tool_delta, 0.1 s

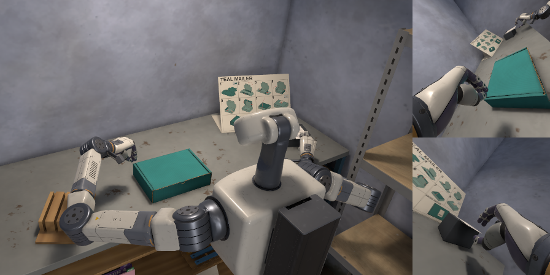R 554 999 1582, 15 45 88, 7 -89 44, 32, tips 15 24 124, 23 72 125, 6 71 125, -10 40 66, -21 39 59. L -228 923 1252, 24 91 35, -50 42 -76, 0, tips 15 -41 124, 24 -50 125, 7 -50 125, -9 -42 60, -21 -40 54. Base. Camera 1923, 4 54 84, 100 -8 0

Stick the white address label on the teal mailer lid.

R500507526500500500493t500504500i500497500m500495500l501500499 L500500501t500497499i499502499m500502499r500500500l501501501 B500500500
